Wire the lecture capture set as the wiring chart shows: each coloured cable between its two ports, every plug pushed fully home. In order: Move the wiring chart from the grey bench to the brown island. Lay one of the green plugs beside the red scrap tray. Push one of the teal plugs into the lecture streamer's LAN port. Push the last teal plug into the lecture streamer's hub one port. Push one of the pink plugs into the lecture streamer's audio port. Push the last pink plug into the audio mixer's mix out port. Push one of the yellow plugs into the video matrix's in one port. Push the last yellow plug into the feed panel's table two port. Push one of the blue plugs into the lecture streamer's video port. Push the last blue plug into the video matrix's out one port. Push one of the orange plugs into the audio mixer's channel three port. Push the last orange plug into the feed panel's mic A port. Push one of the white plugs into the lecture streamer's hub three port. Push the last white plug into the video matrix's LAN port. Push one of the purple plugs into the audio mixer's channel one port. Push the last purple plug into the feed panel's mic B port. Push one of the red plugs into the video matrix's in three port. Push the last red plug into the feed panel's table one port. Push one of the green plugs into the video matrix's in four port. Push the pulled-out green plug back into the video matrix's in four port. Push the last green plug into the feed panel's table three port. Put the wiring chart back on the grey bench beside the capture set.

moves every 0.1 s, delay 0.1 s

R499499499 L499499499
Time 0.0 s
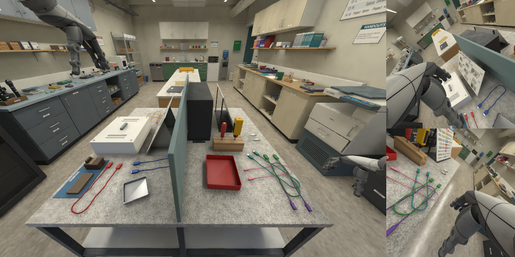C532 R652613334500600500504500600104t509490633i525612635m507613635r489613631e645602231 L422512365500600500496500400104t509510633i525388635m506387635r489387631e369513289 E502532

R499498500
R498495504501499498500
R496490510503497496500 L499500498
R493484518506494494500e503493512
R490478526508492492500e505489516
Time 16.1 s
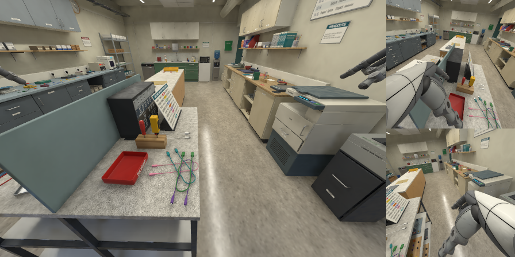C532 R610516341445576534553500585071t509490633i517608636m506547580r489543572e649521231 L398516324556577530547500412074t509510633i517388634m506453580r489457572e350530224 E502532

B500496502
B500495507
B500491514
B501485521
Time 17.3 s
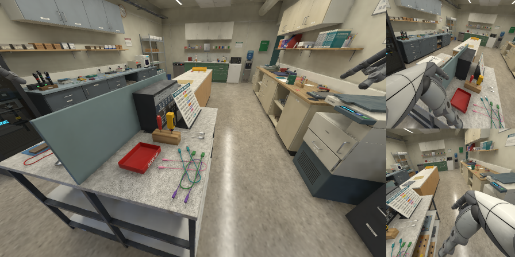C532 R610515342445577534553500585071t509490633i517608636m506547580r489543572e650521231 L399516324557577530547500412074t509510633i517388634m506453580r489457572e351530224 E502532

B504448574
B504446578
B505444581
B505442583
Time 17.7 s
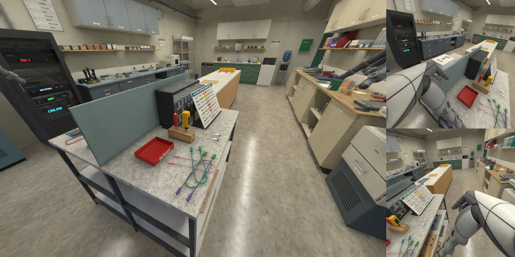C532 R610516342445577534553500585071t509490633i517608636m506547580r489543572e652521236 L399516324557577530547500412074t509510633i517388634m506453580r489457572e354530220 E502532

B505440585
B506438588
B506438588
B506438588
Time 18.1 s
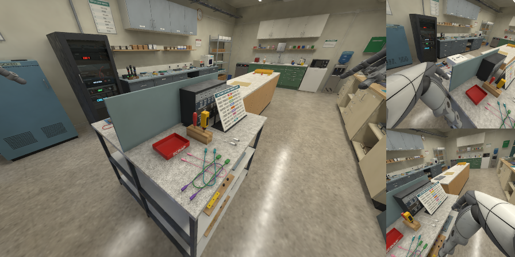C532 R610516342445577534553500585071t509490633i517608636m506547580r489543572e650521232 L399516324557577530547500412074t509510633i517388634m506453580r489457572e351530225 E502532

B506439588
B506439588
B505440585
B505442583
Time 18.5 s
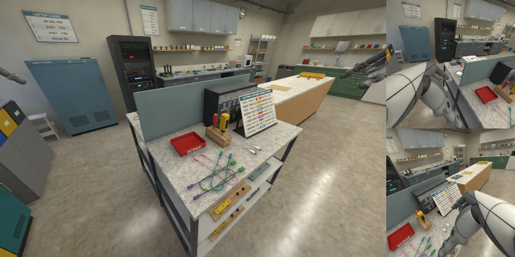C532 R610516342445577534553500585071t509490633i517608636m506547580r489543572e652521236 L399516324557577530547500412074t509510633i517388634m506453580r489457572e354530220 E502532

B505444581
B505446578
B504448573
B503451569
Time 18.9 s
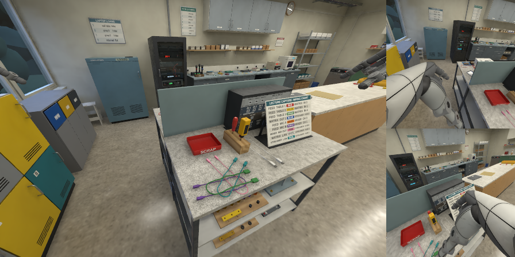C532 R610516342445577534553500585071t509490633i517608636m506547580r489543572e652521235 L399516324557577530547500412074t509510633i517388634m506453580r489457572e353530221 E502532

B503455565
B503459560
B503462554
B502466548
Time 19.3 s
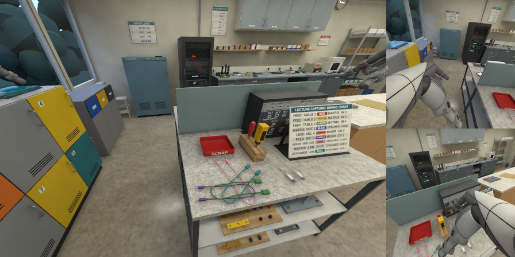C532 R610516342445576534553500585071t509490633i517608636m506547580r489543572e649521232 L399516324557577530547500412074t509510633i517388634m506453580r489457572e350530225 E502532

B501471541
B501476534
B501481528
B501485521
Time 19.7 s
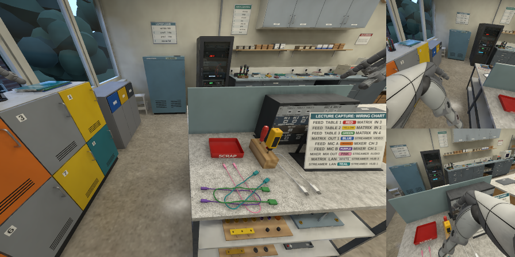C532 R610516341445576534553500585071t509490633i517608636m506547580r489543572e650521233 L399516324557577530547500412074t509510633i517388634m506453580r489457572e351530223 E502532

B500490514
hold
B500497501
B500493500
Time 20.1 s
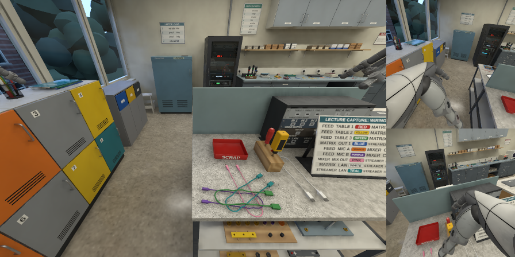C532 R610516341445576534553500585071t509490633i517608636m506547580r489543572e649521231 L399516324557577530547500412074t509510633i517388634m506453580r489457572e350530224 E502532

B500487500
B501481500
B501474500
B501468500
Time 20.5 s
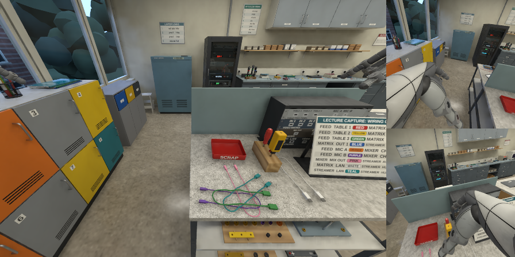C532 R610515341446577534553500585071t509490633i517608636m506547580r489543572e651521231 L399516324557577530547499412074t509510633i517388634m506453580r489457572e352530224 E502532

B501463500
B501458500
B501452500
B502447500
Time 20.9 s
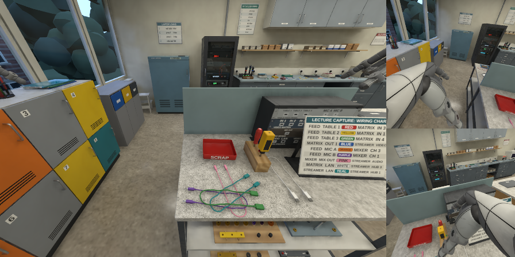C532 R610516341445577534553500585071t509490633i517608636m506547580r489543572e650521231 L399516324557577530547500412074t509510633i517388634m506453580r489457572e351530224 E502532

B502443500
B502439500
B502435500
B502432500
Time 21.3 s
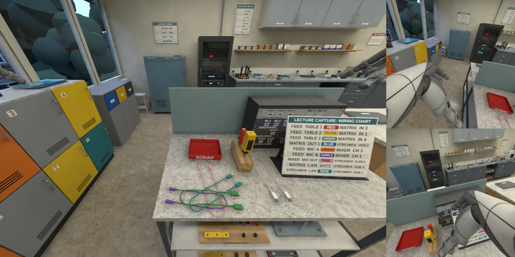C532 R610516341445577534553500585071t509490633i517608636m506547580r489543572e650521231 L399516324557577530547500412074t509510633i517388634m506453580r489457572e351530224 E502532

B502429500
B502427500
B502426500
B502424500
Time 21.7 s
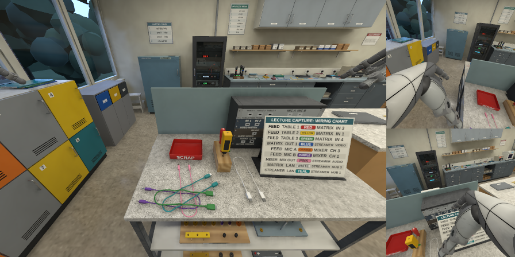C532 R610516341445577534553500585071t509490633i517608636m506547580r489543572e650521231 L399516324557577530547500412074t509510633i517388634m506453580r489457572e351530224 E502532

B503423500
B503423500
B502423500
B502424500
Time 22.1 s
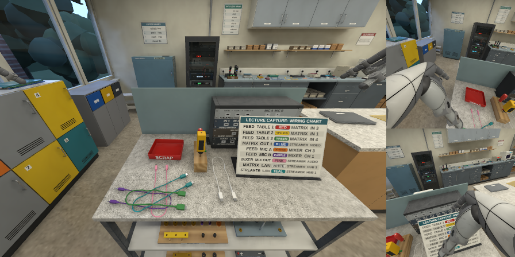C532 R610516341445577534553500585071t509490633i517608636m506547580r489543572e650521231 L399516324557577530547500412074t509510633i517388634m506453580r489457572e351530224 E502532

B502425500
B502427500
B502429500
B502432500
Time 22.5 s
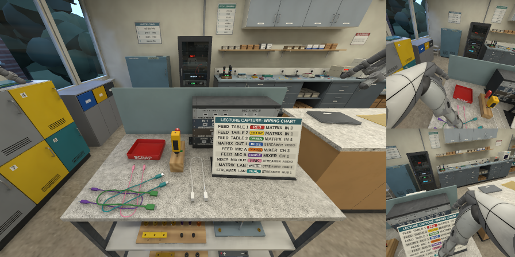C532 R610516341445577534553500585071t509490633i517608636m506547580r489543572e650521231 L399516324557577530547500412074t509510633i517388634m506453580r489457572e351530224 E502532

B502435500
B502438500
B502442500
B502446500
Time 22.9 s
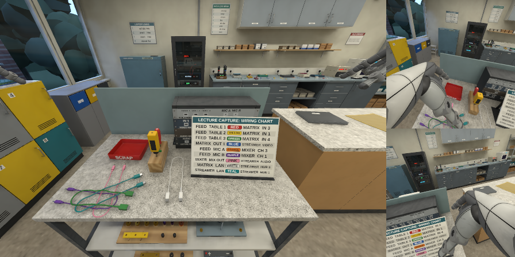C532 R610516341445576534553500585071t509490633i517608636m506547580r489543572e649521231 L399516324557577530547500412074t509510633i517388634m506453580r489457572e350530224 E502532

B502452500
B501457500
B501462500
B501468500
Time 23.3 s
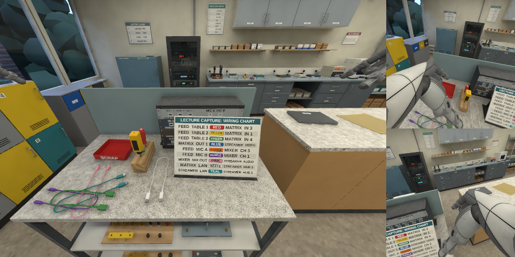C532 R610516341445576534553500585071t509490633i517608636m506547580r489543572e651521231 L399516324557577530547500412074t509510633i517388634m506453580r489457572e352530224 E502532

B501474500
B501480500
B500486500
B500492500
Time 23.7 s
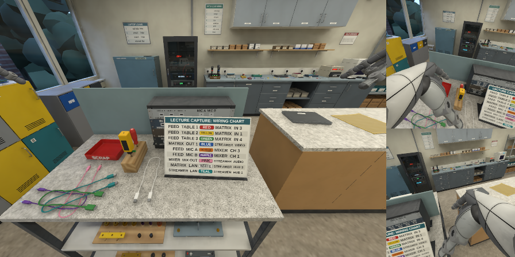C532 R610516341445576534553500585071t509490633i517608636m506547580r489543572e649521231 L399516324557577530547500412074t509510633i517388634m506453580r489457572e350530224 E502532

hold
hold
hold
hold
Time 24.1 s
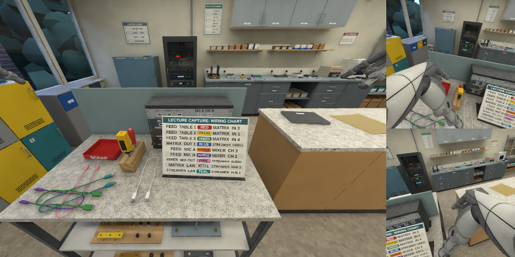C532 R610516341445577534553500585071t509490633i517608636m506547580r489543572e650521231 L399516324557577530547500412074t509510633i517388634m506453580r489457572e351530224 E502532

hold
hold
hold
hold
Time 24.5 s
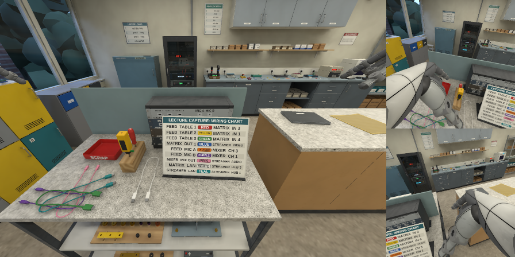C532 R610516341445577534553500585071t509490633i517608636m506547580r489543572e650521231 L399516324557577530547500412074t509510633i517388634m506453580r489457572e351530224 E502532

hold
E499507
E497527
E495551
E494565
E495557
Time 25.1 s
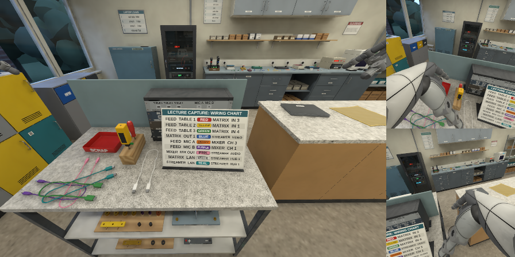C539 R609513344445577533552500585071t509490633i517608636m506547580r489543572e650519234 L398513324556577530548500412074t509510633i517388634m506453580r489457572e351528224 E501539

hold
hold
hold
hold
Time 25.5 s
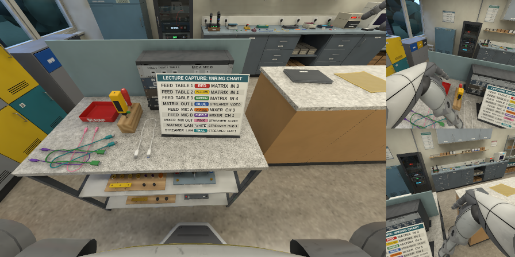C548 R607510347445577533551500586071t509490633i517608636m506547580r489543572e650516238 L396510324556577531549500413074t509510633i517388634m506453580r489457572e351525224 E500548

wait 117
Ri501505499m500500503
Ri503505499m500503519r500499510
Ri506504499m499523543r498508537
Ri507501500m499546548r497536555
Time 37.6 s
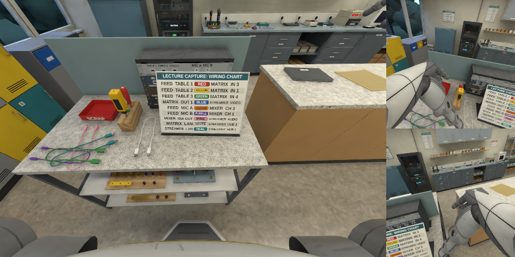C548 R607510347445577533551500586073t509490633i518612635m506546586r489543574e650515238 L396510324556577531549500413074t509510633i517388634m506453580r489457572e351525224 E500548

Rm501560533r498565547
Rr499552523
Rm501522501r503530504
Rm500508500r502515498
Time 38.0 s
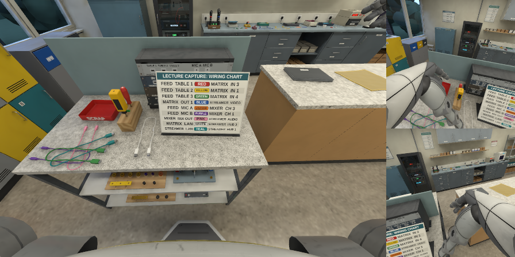C548 R607510347445577533551500586101t509490633i525610636m506605636r487599634e650515238 L396510324556577531549500413074t509510633i517388634m506453580r489457572e351525224 E500548

Rm500503500
hold
hold
hold
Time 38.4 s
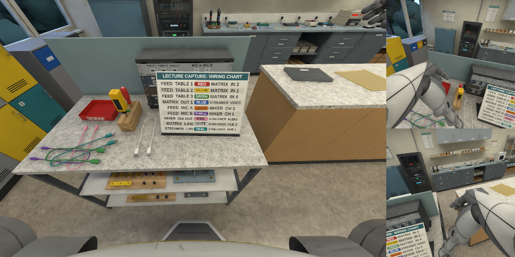C548 R607510347445577533551500586104t509490633i525610636m506612635r489613632e650515238 L396510324556577531549500413074t509510633i517388634m506453580r489457572e351525224 E500548

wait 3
R487493506t501504501i500501500m500499500r500498500
R473488515499499499500t501507501i500498500m500495500r500495500
R458493525495496496500t502510501i500494500m500492500r500492500
R449503532492493493500t502510500i500491500m500490500r500490500
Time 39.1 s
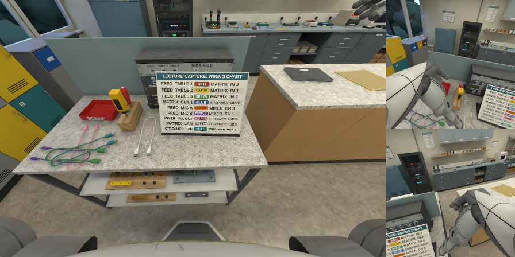C548 R600507351445577531550501587097t510495634i525608636m506609635r489610632e649513244 L396510325556577531549500413074t509510633i517388634m506453580r489457572e351525224 E500548

R443510535491491492500t502509500i500490500m500489500r500489500
R442514534491491491500t502509500i500490500m500489500r500489500e473479562
R443516533491491491500t502510500i500490500m500489500r500489500e468480560
R444516532492491491500t502510500i500491500m500489500r500490500e463483559
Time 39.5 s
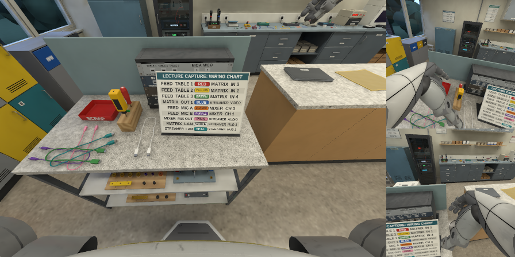C548 R575514367453588510537509592068t512509634i525593636m506594635r489594632e638503274 L396510324556577531549500413074t509510633i517388634m506453580r489457572e351525223 E500548

R444518532492490491500t502510500i500491500m500489500r500489500e459487558
R444520533493490490500t501508500i500491500m500495500r500495500
R444522533493490490500t500502500i500496500m500495500r500495500
R445524532493490490500t500502500i500496500m500497500r500497500
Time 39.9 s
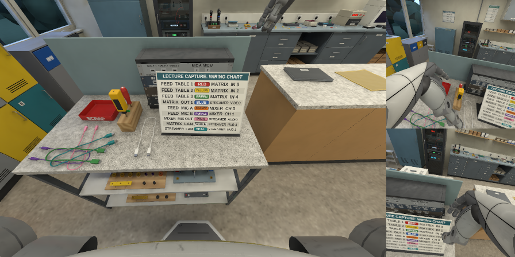C548 R552522381466594493525517595048t513519634i524583636m506584635r489585632e619498298 L396510324556577531549500413074t509510633i517388634m506453580r489457572e351525223 E500548

R445525530494490490500t500504499i500496499
R446526529494490490500t500500499i500498500
R447529528495489490500t500501500
R449533526495489490500t500499501i500501500
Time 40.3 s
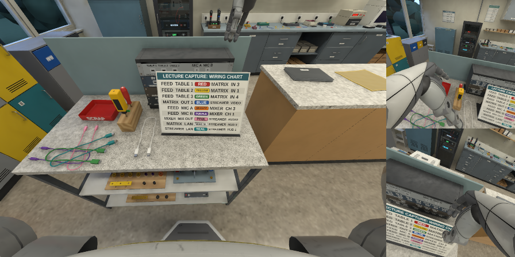C548 R533532392480596480515523596044t514521633i524580636m506582635r489582632e601499313 L396510324556577531549500413074t509510633i517388634m506453580r489457572e351525223 E500548

R455537520496490490500
R463539513497491491500
R477538505498493494500
R489535498500496497500
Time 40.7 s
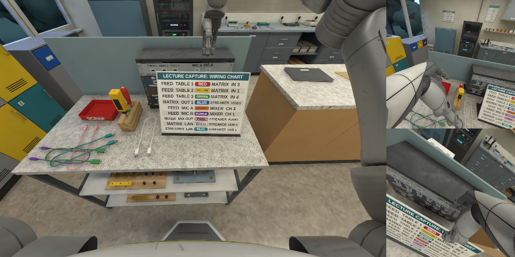C549 R515548399497596471505529596045t514520634i525581635m506582635r489582632e577505325 L397511324556577531549500413074t509510633i517388634m506453580r489457572e352525222 E500548

R497531493500498499500e501510504
R501527492
R501523492
R501521492
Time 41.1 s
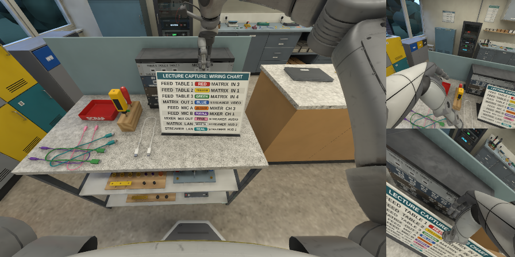C548 R513560397499596470503530595045t514520634i525581635m506582635r489582632e576509327 L397510324556577531549500413074t509510633i517388634m506453580r489457572e351525223 E500548

R501519493
R502517493
R501516494
R501514494t500503500i500498500m500498500r500498500
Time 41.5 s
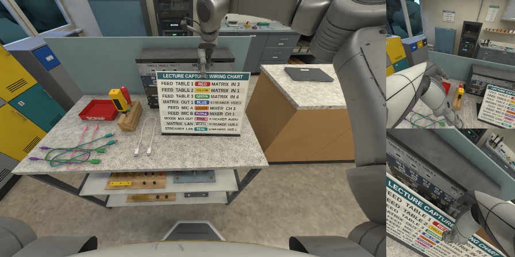C548 R513569395499596471503529596045t514520634i525581635m506582635r489582632e580513328 L397510324556577531549500413074t509510633i517388634m506453580r489457572e352525223 E500548

R501508496t501506500i500495500m500495500r500494500
Rm500495500
Rt501505500i500495500m500495500r500494500
Rt501505500i500495500m500495500r500494500
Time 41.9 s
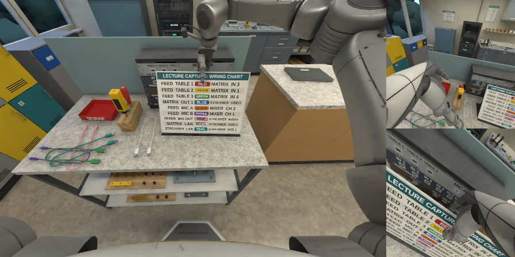C548 R513572394499596470503530595034t514526635i524576635m506576635r489576632e580513328 L397510324556577531549500413074t509510633i517388634m506453580r489457572e352525223 E500548

Rt501505500i500495500m500495500r500494500
Rt501505500i500495500m500495500r500494500
Rt501505500i500495500m500495500r500494500
Rt501505500i500495500m500495500r500494500
